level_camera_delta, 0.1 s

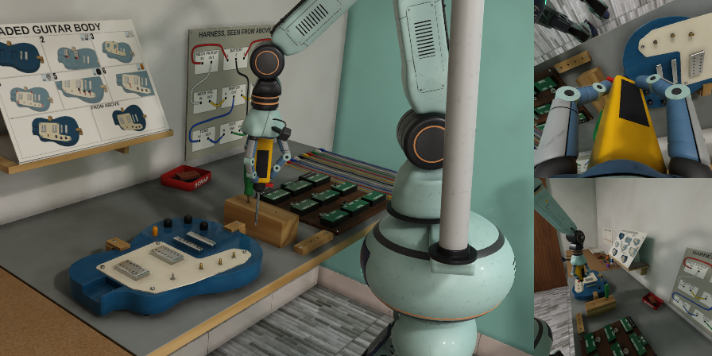R 19 455 1270, 1 100 0, -100 1 -1, 39, tips 0 -25 145, 29 11 146, -23 15 146. Base. Camera 626, 3 34 94, 100 -7 0

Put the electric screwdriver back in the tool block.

R505498514501481500485t500522489i468486483m529483482 B500500500
